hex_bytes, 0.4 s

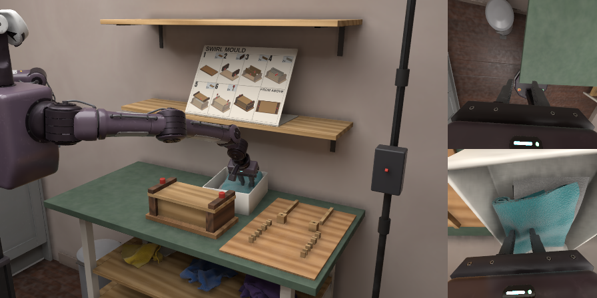R 93 645 1592, 21 84 50, -93 1 38, 30. L -714 518 1701, 12 99 -6, 87 -14 -47, 39. Base. Camera 1588, 0 30 95, 100 0 0

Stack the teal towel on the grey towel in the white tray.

80282E7FE800800800C37800800800800800800A44800800800
